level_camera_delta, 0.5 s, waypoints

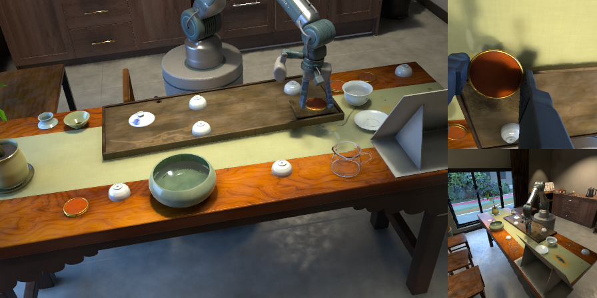R 210 886 1366, -12 99 3, -99 -12 12, 71. Base. Camera 977, -4 61 79, 100 6 0

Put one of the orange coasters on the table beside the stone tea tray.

R482573479499504500494 B500500500
